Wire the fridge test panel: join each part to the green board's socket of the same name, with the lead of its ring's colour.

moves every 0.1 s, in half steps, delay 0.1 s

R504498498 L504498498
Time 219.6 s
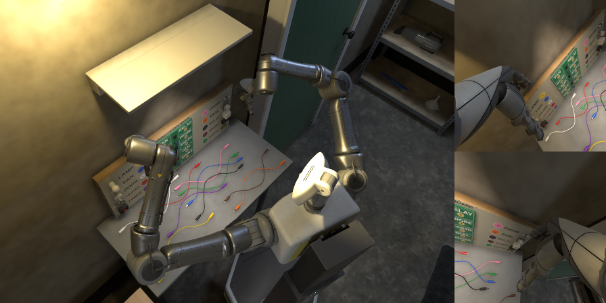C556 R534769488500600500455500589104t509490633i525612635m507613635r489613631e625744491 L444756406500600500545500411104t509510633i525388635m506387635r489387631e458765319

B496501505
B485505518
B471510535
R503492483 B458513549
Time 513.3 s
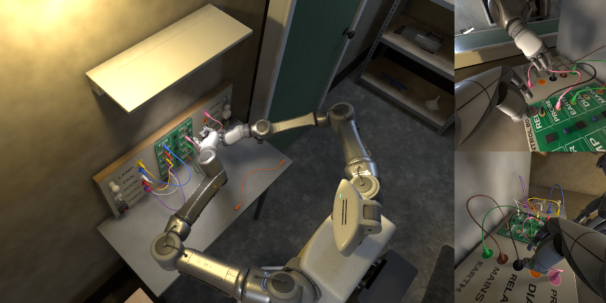C556 R508824486435547560432500427010t516532634i517569635m507547580r489543571e640775477 L488797461435546560432499427010t516467634i516430635m507453580r489457571e471783333

hold
hold
R503494495 L504494493
R503494495 L503494495
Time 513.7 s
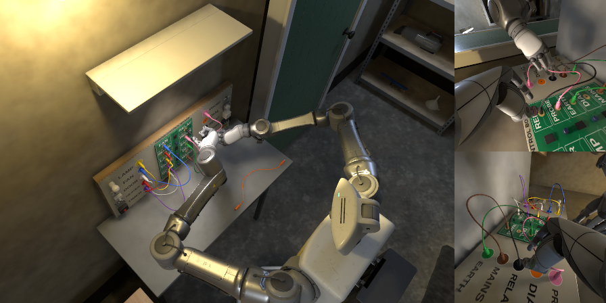C556 R508824486435547560432500427009t516532634i516568635m507547580r489543571e640775477 L488797462435547560432499427009t516467634i516431636m507453580r489457571e471783333

hold
hold
hold
hold
L492508502t500499500i500501500
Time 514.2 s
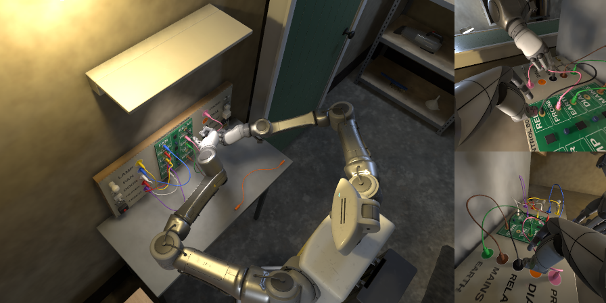C556 R508824486435547560432500427009t516532634i516568635m507547580r489543571e640774477 L488796462435547560432499427009t516467634i516431636m507453580r489457571e471782333

L482518510
L479522515
L482520515501498498500
L484512511
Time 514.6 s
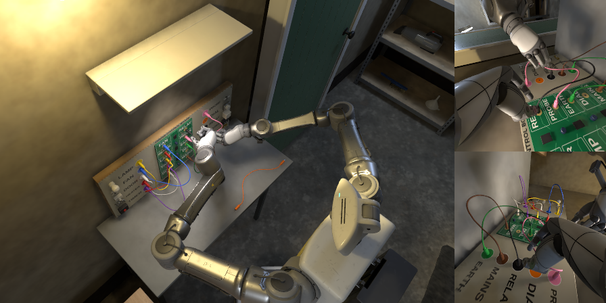C556 R508824486435547560432500427009t516532634i516568635m507547580r489543571e640774477 L485800464435547560432499427008t516467634i516432636m507453580r489457571e472784334

L486504508500500500500
L490498506
L490498506
hold
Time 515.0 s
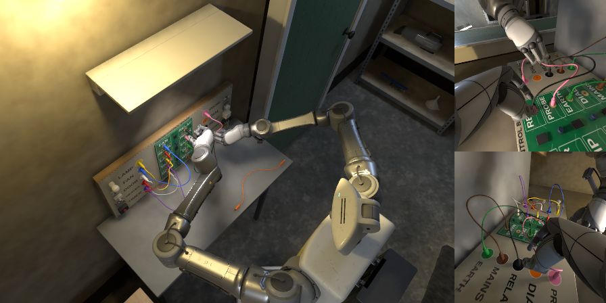C556 R508824486435547560432500427009t516532634i516568635m507547580r489543571e640774477 L482802467435547560432500427008t516466634i516432636m507453580r489457571e473784336

hold
hold
Lt500497500i500504500
Lt501496500i501506500
Lt501496500i501506500
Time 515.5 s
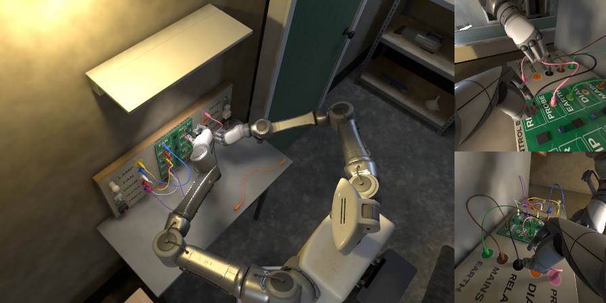C556 R508824486435547560432500427009t516532634i516568635m507547580r489543571e640774477 L481802468435547560432500427007t516466634i516433636m507453580r489457571e473784336

Lt501496500i501506500
Lt501496500i501506500
Lt501496500i501506500
Lt501496500i500502499
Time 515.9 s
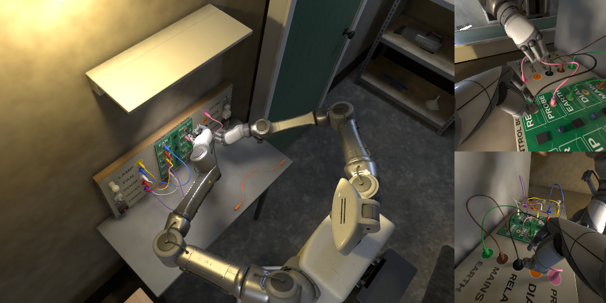C556 R508824486435547560432500427009t516532634i516568635m507547580r489543571e640774477 L481802468435547560432500427000t517461634i518440636m507453580r489457571e473784336

L499498497t500496499i500506498
Lt501490497i502512496m500500497r500499497
Lt501486495i503517494r500500497
L498498499t502486495m500500496r500500497
